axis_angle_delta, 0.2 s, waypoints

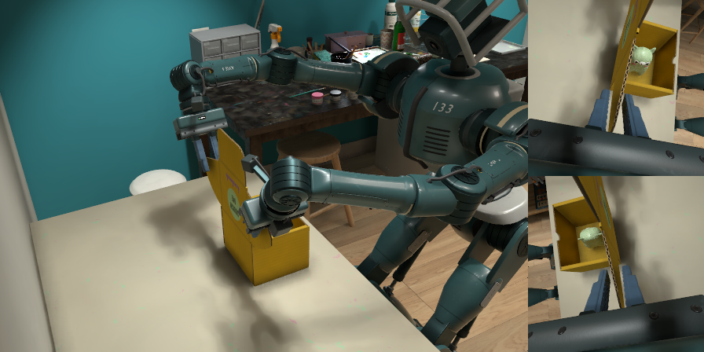R 618 -124 200, 0 51 -86, 100 0 0, 20. L 620 134 185, -2 -59 -81, -100 1 2, 20. Base. Camera 980 909 794, -37 -78 -50, -89 45 -3

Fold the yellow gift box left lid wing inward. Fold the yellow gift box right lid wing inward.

right position: 0.1 0.2 -0.3; rotation: 0.66 -0.54 0.52 0.5; gripper: 0.0
left position: -0.1 -0.2 -0.2; rotation: 0.18 -0.64 -0.75 0.9; gripper: 0.0
base: 0.0 0.0 0.0
